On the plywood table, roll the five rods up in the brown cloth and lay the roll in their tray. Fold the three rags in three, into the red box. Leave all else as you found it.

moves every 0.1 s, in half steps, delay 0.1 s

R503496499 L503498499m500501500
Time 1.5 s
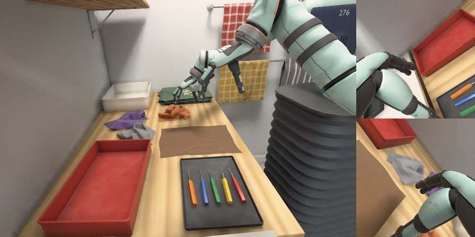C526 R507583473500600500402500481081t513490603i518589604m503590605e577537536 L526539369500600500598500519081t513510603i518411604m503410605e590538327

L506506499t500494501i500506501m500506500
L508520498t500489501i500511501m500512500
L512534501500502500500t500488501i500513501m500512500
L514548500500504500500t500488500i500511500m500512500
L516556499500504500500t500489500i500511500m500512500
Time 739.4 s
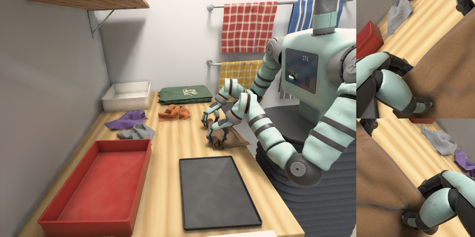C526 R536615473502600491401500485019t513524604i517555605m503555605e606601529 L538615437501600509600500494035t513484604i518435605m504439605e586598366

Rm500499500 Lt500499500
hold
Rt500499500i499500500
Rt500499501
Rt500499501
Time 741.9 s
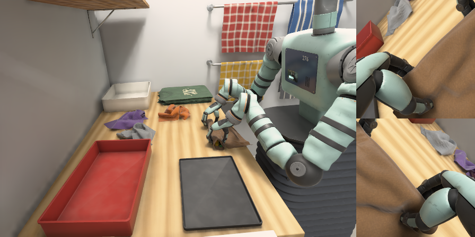C526 R536615473501600491401500485021t513522604i517556605m503554605e606601530 L538615437501600509600500494035t512485605i518435605m504439605e586598366

R501500498
R501500498 L501500498
hold
hold
hold
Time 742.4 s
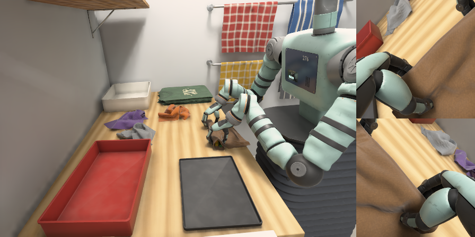C526 R536616472501600491401500485020t513522604i517556605m503554605e606601530 L538616437501600509600500494035t512485605i518435605m504439605e586598366

Rt500502499i500499500 Lt500498500m500501500
Rt500506499i500496500m500498500 Lt501493499i500504500m500502500
Rt500507498i500495499 Lt501491499i500505500m500503500
hold
Rt500506499i500496499m500498500 Lt500492498i500505499m500503499
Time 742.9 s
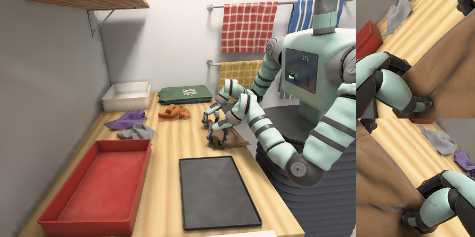C526 R536616472501600491401500485016t513525604i517554605m503553605e606601530 L538616437501600509600500494031t513482604i518438605m504440605e586598366

Lt500493498i500505499m500504499
Lt500494499
Ri500495499m500498499
Rt500507498m500497499 Lt500496500i500502500m500502500
Li500502500
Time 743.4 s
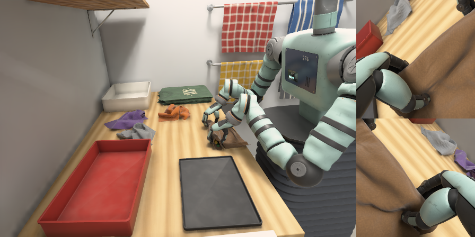C526 R536616472501600491401500485016t513525604i517554605m503552605e606601530 L538616437501600509600500494021t513477604i518442604m504443604e586598366

Lt500495499i500503500m500503500
hold
Lt500494499m500503500
Li500503500
hold
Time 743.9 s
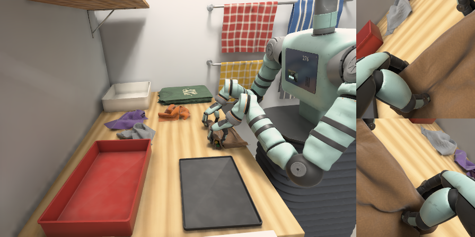C526 R536616472501600491401500485016t513525604i518554605m503552605e606601530 L538616437501600509600500494019t513476604i518444605m504445605e586598366

Lt500494498m500503499
Li500503499m500504499
Lt500493499
hold
hold
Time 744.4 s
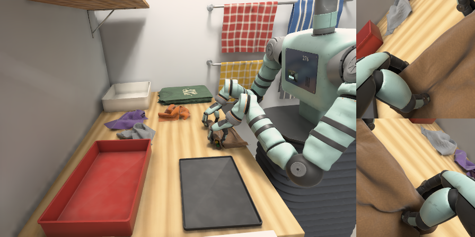C526 R536616472501600491401500485016t513525604i518554605m503552605e606601530 L538616437501600509600500494018t513476604i518446604m504446605e586598366

hold
Li500502500
hold
Lt501492498
Lm500504499
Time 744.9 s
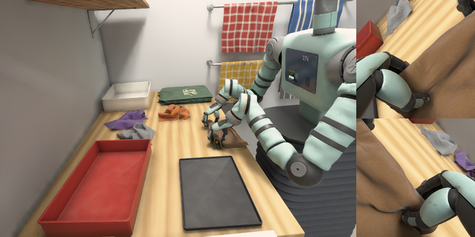C526 R536616472501600491401500485016t513525604i518554605m503552605e606601530 L538616437501600509600500494017t513476604i518446605m504446605e586598366

Li500503499
hold
hold
hold
hold
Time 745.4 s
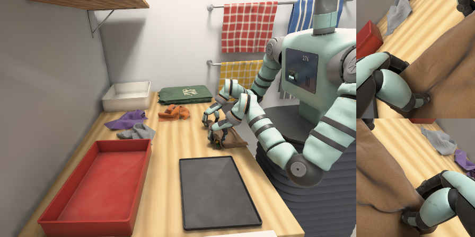C526 R536616472501600491401500485016t513525604i518554605m503552605e606601530 L538616437501600509600500494017t513476604i518447604m503446605e586598366

hold
hold
hold
hold
R503496499 L501496498
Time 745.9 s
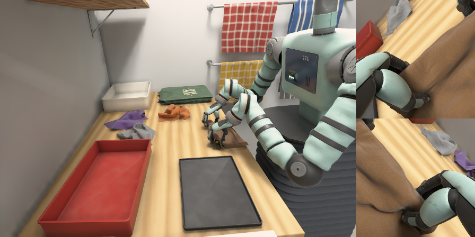C526 R536616472501600491401500485016t513525604i518554605m503552605e606601530 L538616437501600509600500494017t513476604i518447604m503446605e586598366

R502492501 L501492498
R500486500 L502486501
R501484498 L502484501
R503482499 L503482499
R503482499 L503482499
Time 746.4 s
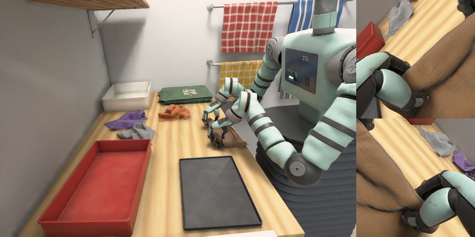C526 R536614473501600491401500485016t513525604i518554605m503552605e606601529 L538613437501600508600500494014t513474604i518447604m503447605e586598367

R501482498 L501482498e493496503
R501482498 L501482498502498501500e493496503
R502484501 L501484498
R503484499 L503484499
R501486498 L503486499
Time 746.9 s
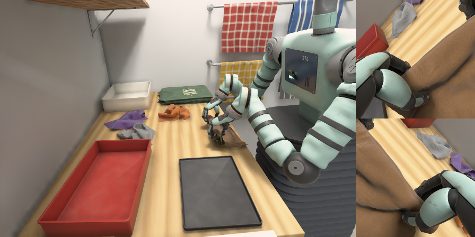C526 R536610473501600491401500485016t513525604i518554605m503552605e604601528 L538609437500600509600500495014t514474604i518447604m503447605e585598368

R501488498 L503490499
R503492499501500498500 L503492499
hold
hold
hold
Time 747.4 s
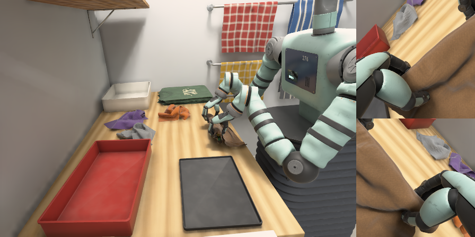C526 R536608473502600491401500485016t513525604i518554605m503552605e602601527 L538608437500600509600500495014t514474604i518447604m503447605e586598370

hold
R501488498 L501488498e490494500
R501478498 L501478498e483490500
R498468499 L498468499e476486503
R498460499 L498460499e471482504
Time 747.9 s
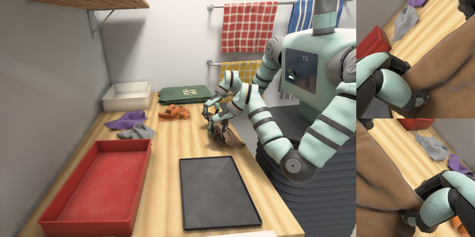C526 R536605473502600491401500485016t513525604i518554605m503552605e601601527 L538605437500600509600500495014t514474604i518447604m503447605e584597370

R500458500 L500458500e469480506
R501458498 L500458500e469478506
R499456497 L500458500e469478506
R498458499502498501500 L498458499497502501500e469476506
R498460499i500496499 L498458499e468474504
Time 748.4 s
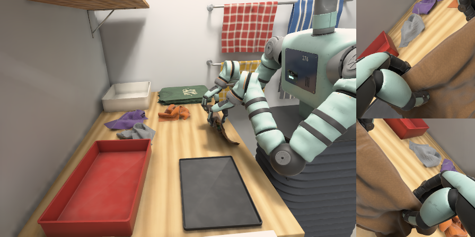C526 R536594473501600491401500485010t513529603i517551604m503551604e593601523 L537594437500600509600500495014t514473604i518447604m503447605e576592371

R499458497m500499500e455476513 L500458500500500500500e466470501
R501456498e444460535 L501458498e463466497
R500458500t500502500m500499500e446452543 L500458500e460460492
R500468500i500498500e460466526 L500466500e464460489
R501476498m500499500e478486504 L501476498e474468489
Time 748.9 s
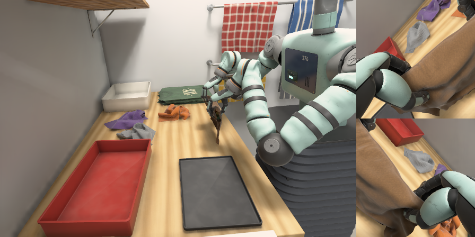C526 R535584473501600492401500484006t513531603i518549604m503549604e580592528 L536584437500600508600501494013t514473604i518447604m503447605e566583371

R502486497t500502500m500499500e491496496 Le486484493
Rt500503499i500497499m500498500e498500496
hold
hold
hold
